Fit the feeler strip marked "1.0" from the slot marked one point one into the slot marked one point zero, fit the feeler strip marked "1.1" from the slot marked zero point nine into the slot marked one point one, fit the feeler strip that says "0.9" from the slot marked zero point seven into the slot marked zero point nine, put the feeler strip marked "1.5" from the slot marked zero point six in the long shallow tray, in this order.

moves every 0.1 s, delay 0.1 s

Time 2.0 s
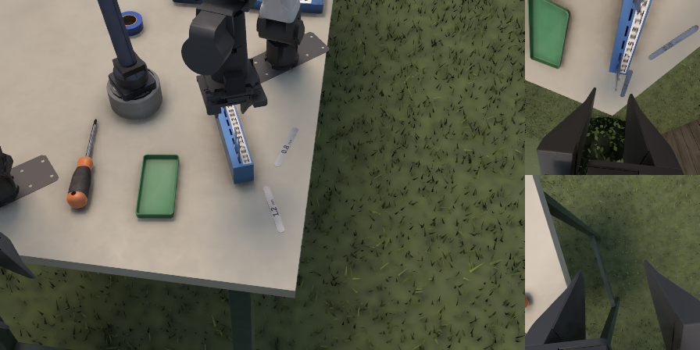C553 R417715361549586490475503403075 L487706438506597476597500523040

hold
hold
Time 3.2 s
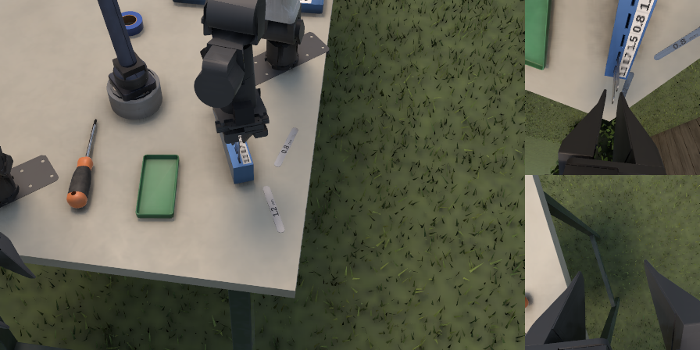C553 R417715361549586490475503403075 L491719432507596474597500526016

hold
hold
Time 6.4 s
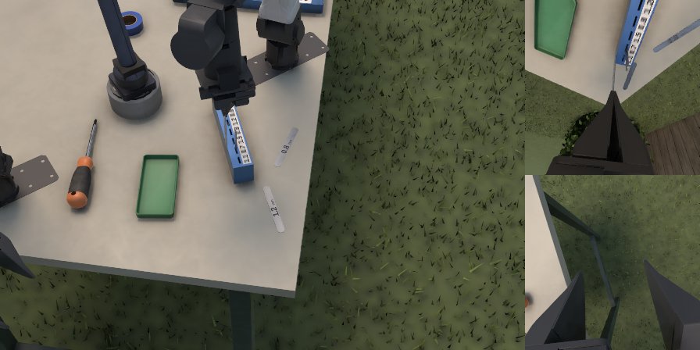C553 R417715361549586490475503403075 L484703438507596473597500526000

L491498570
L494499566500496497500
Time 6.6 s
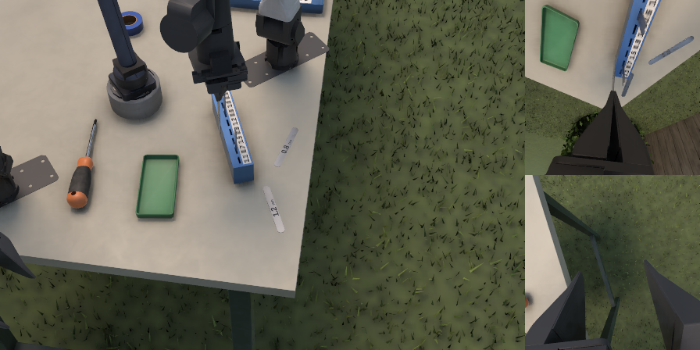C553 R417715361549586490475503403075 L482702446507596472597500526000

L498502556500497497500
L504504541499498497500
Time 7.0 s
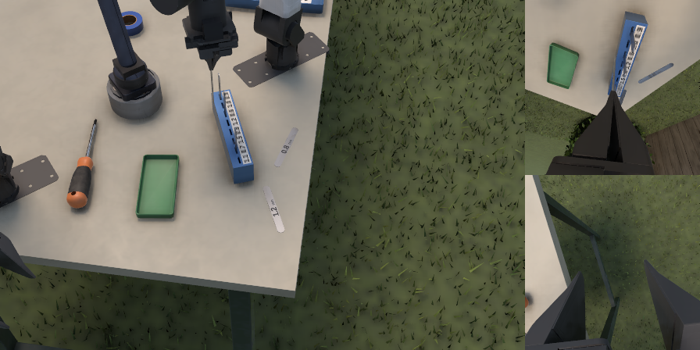C553 R417715361549586490475503403075 L480702461506596472597501524000

L512512503494499499500
L508512499
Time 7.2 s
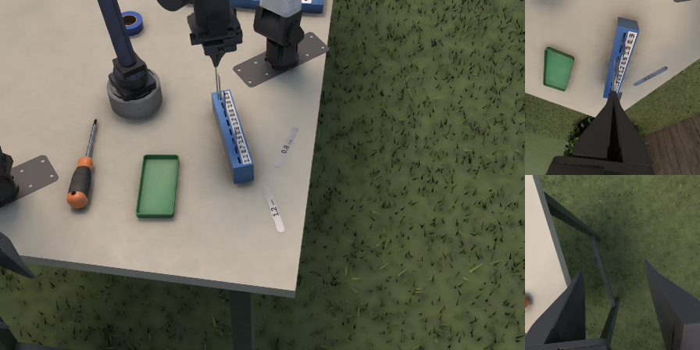C553 R417715361549586490475503403075 L482704464507596472597500525000

L505509497495500500500
hold
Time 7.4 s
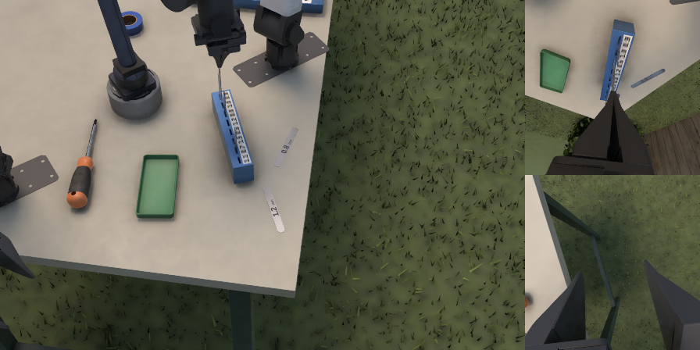C553 R417715361549586490475503403075 L483706465507595470597501525000

hold
hold
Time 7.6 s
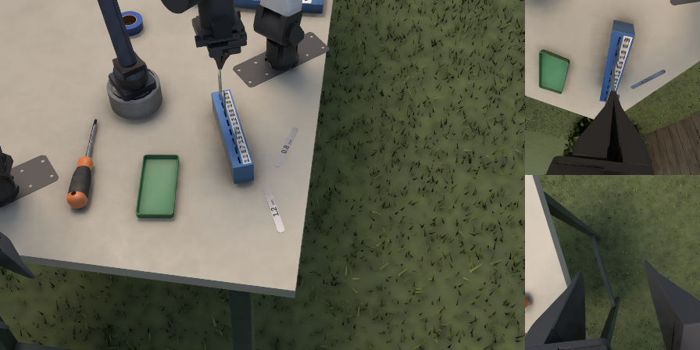C553 R417715361549586490475503403075 L483706465507595470597501525000

L503500496
hold
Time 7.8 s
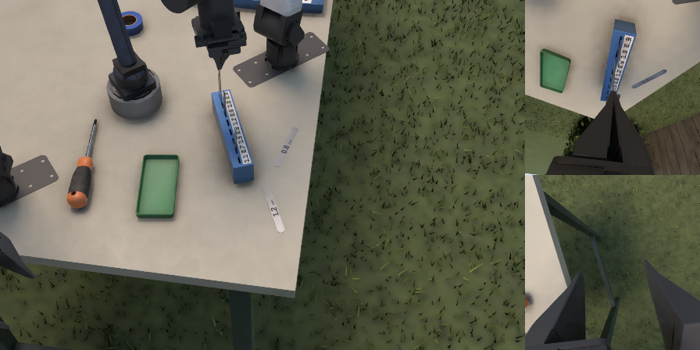C553 R417715361549586490475503403075 L483706464506595470597501525000

hold
L504504499499496500500
L504507501501492500500
L504507502
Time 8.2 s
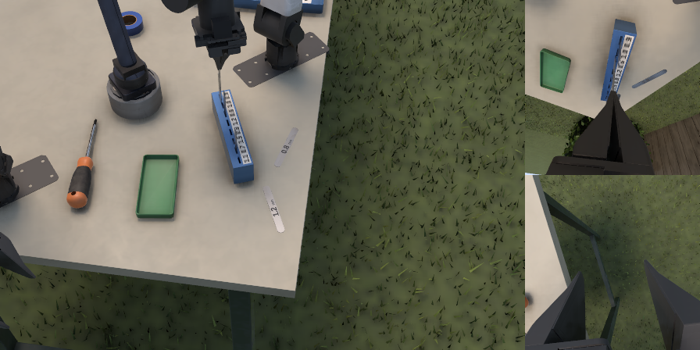C553 R417715361549586490475503403075 L483706464506595470597501525000

L503506501501493500500
hold
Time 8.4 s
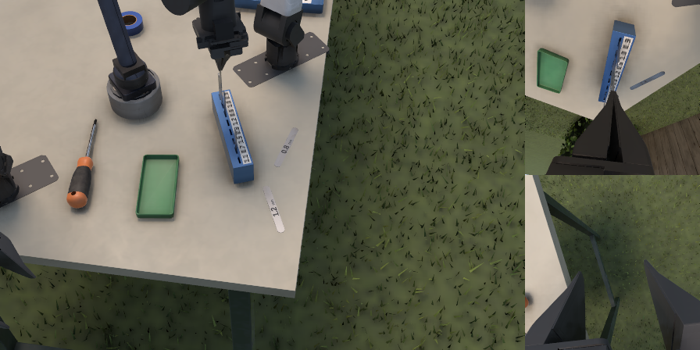C553 R417715361549586490475503403075 L483707465507595471596501528000

hold
hold
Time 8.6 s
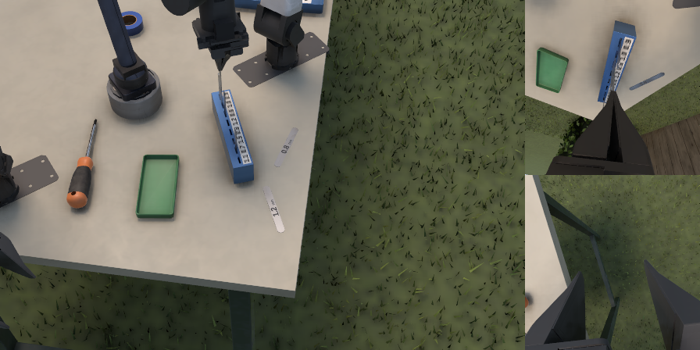C553 R417715361549586490475503403075 L483707465507595471596502529000

L502505499502498498500
L500507498503499498500
L500509498504500497500
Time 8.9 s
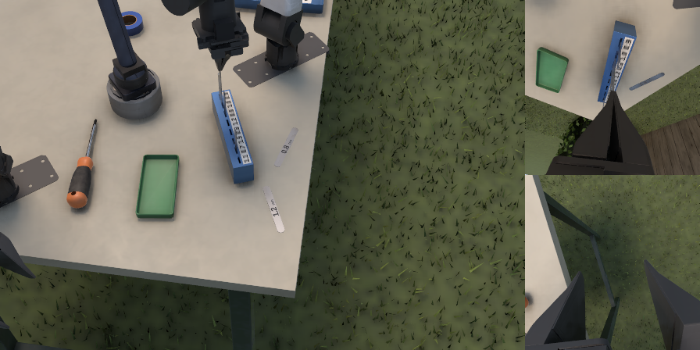C553 R417715361549586490475503403075 L483707465507595471596502529000

L500510498505500496500
L500510498505499496500
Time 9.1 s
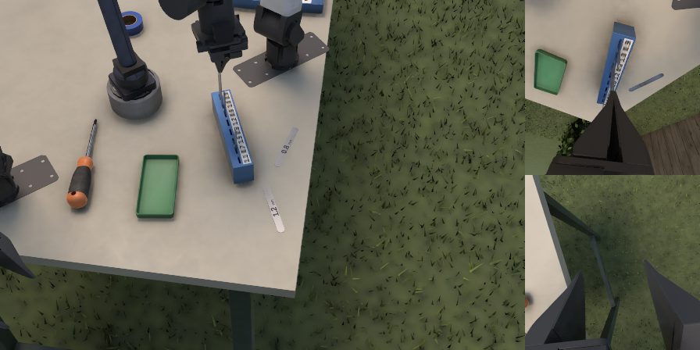C553 R417715361549586490475503403075 L483708464509596473596500529000

L500509498505499497500
hold
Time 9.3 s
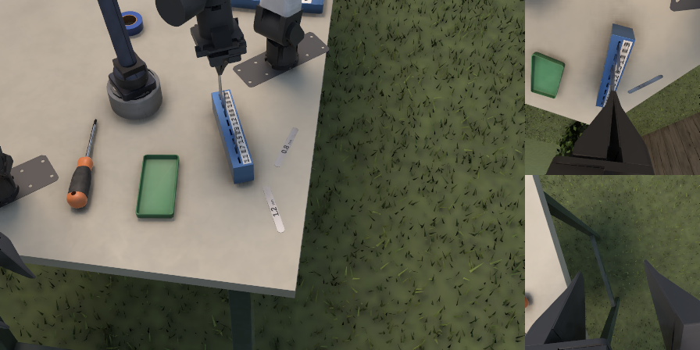C553 R417715361549586490475503403075 L483710464510596475596497529000

L501504499
hold
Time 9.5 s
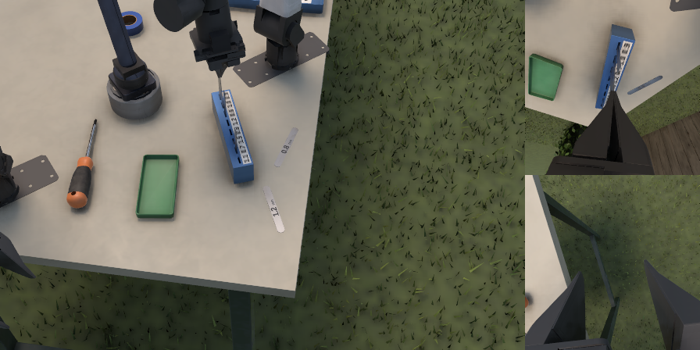C553 R417715361549586490475503403075 L483711464511596476596496529000

L501502500
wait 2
L501504498497502501500
L501506497493504503500
L501510497492505504500
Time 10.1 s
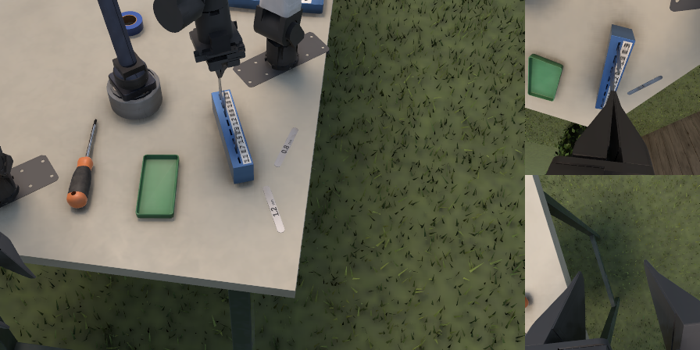C553 R417715361549586490475503403075 L483711464511596476596496529000

L502513498
L501514497
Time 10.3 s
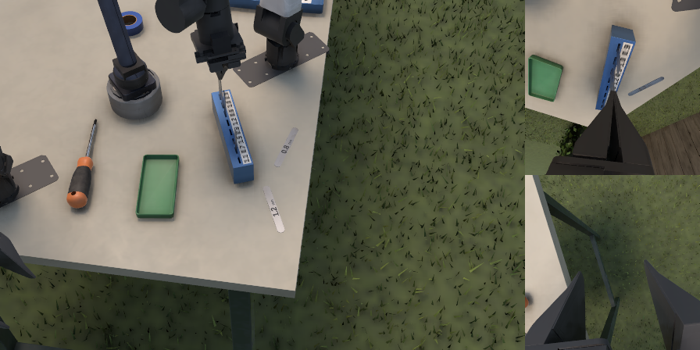C553 R417715361549586490475503403075 L483712464510596474596498528000

L500517497
L500518497
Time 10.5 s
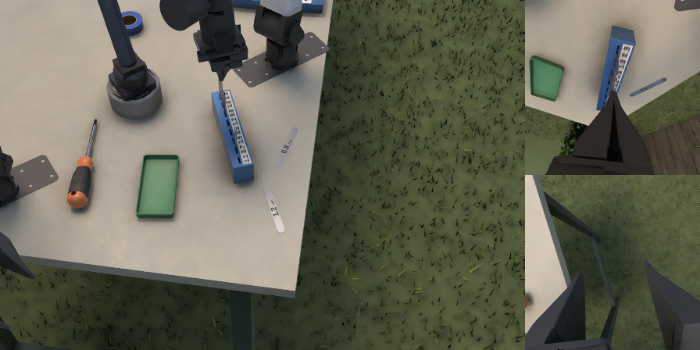C553 R417715361549586490475503403075 L483714465508596471596500526000

L501516498
L502511499498501500500
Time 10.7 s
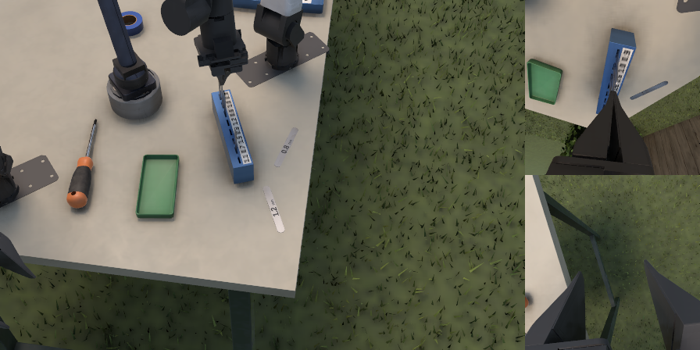C553 R417715361549586490475503403075 L483717465508596471597500526000

L502507499
L502503499499501500500
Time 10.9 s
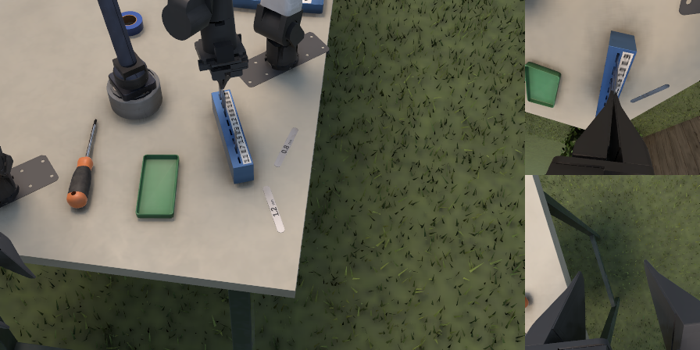C553 R417715361549586490475503403075 L483719465508595471597500526000

hold
hold
L502502499499501500522
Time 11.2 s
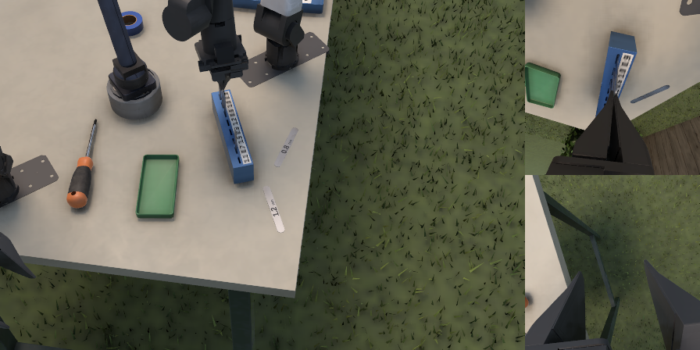C553 R417715361549586490475503403075 L483719465508595471597500526000

hold
hold
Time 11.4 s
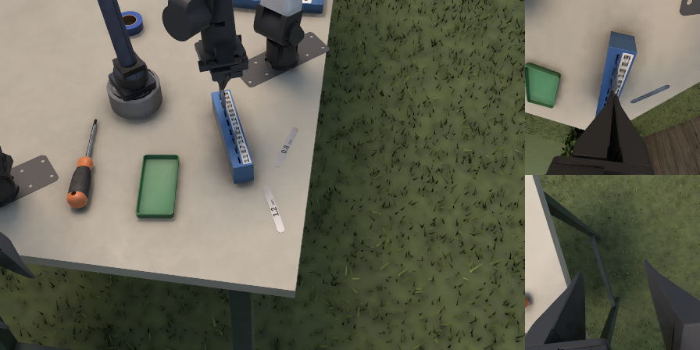C553 R417715361549586490475503403075 L483719465508595471597500526012

hold
L501502506501500500500
L499503517504498501500
L497503525506497501500
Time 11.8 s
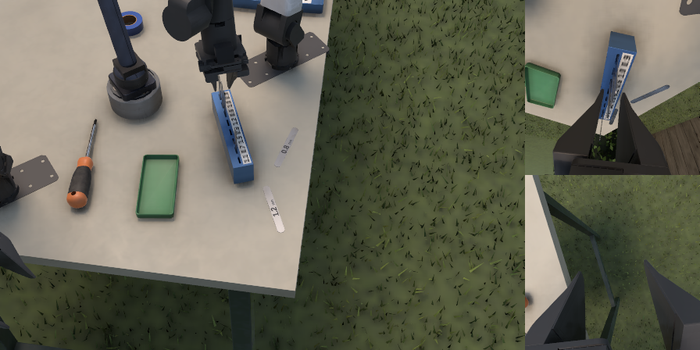C553 R417715361549586490475503403075 L483719465507595471597500525022

L496503529507497501500
L497503528
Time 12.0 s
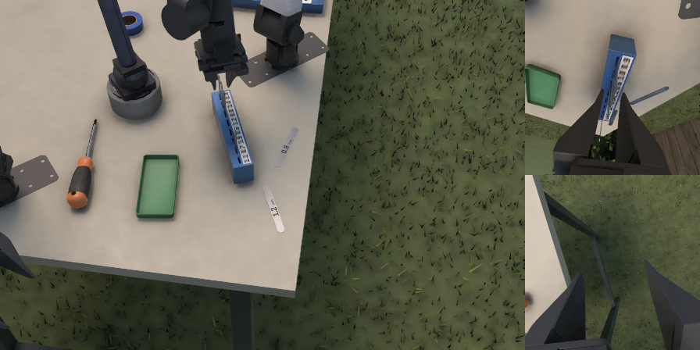C553 R417715361549586490475503403075 L482719467507596472597500526022

L499503521505498501500
L501503516504499501500
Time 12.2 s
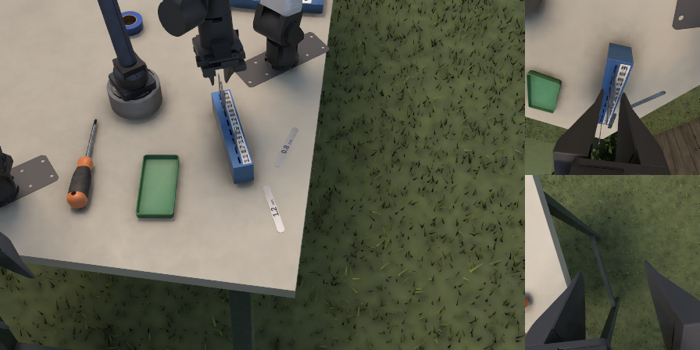C553 R417715361549586490475503403075 L481719469507596474597500526022

L502503512
hold
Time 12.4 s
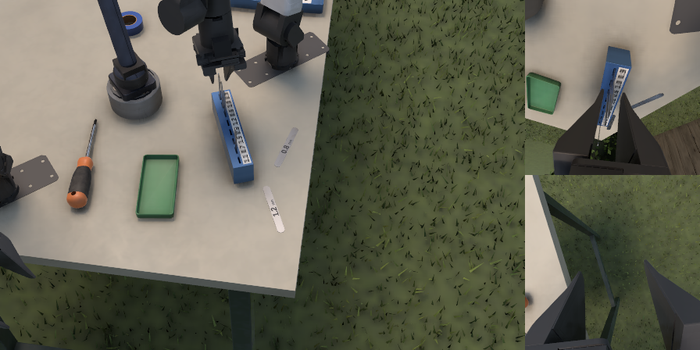C553 R417715361549586490475503403075 L481719470507596474596500526022

hold
L501503510503499500478
hold
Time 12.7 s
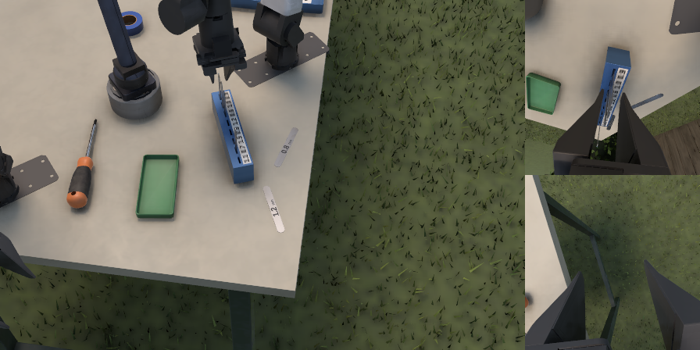C553 R417715361549586490475503403075 L482719470507596474597500526022

hold
hold
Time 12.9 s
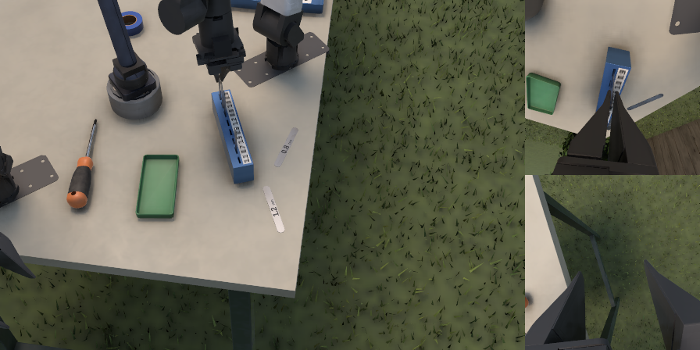C553 R417715361549586490475503403075 L481719470507596474596500526000

L502501509
L501493507
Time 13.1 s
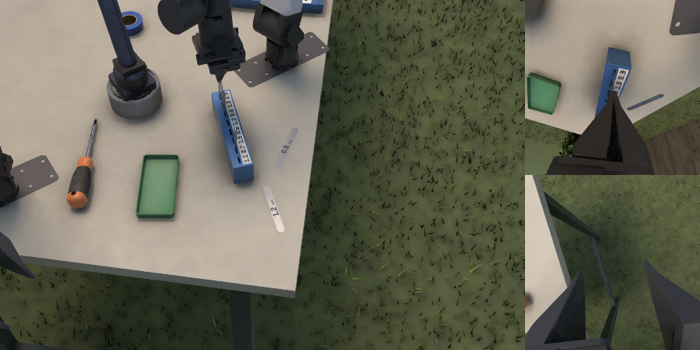C553 R417715361549586490475503403075 L481719470507596474596500527000

L500484506
L499477506503500500500
